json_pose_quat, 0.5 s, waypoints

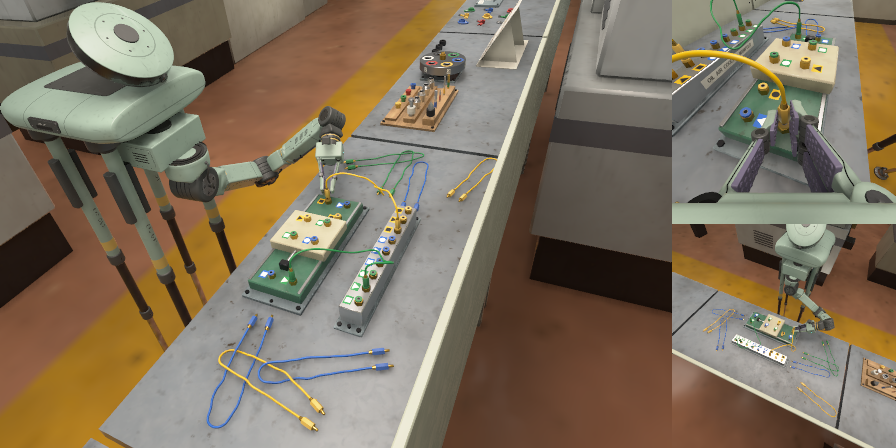R 578 188 91, 28 -81 -51, -95 -32 -1, 14. Base. Camera 1174 -821 893, -39 67 -63, 90 43 -9
{"arm": {"position": [0.578, 0.188, 0.091], "rotation": [0.285, 0.704, -0.507, 0.408], "gripper": 0.014}, "base": [0.000, 0.000, 0.000]}

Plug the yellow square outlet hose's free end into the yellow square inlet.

{"arm": {"position": [0.578, 0.186, 0.074], "rotation": [0.277, 0.711, -0.514, 0.392], "gripper": 0.000}}
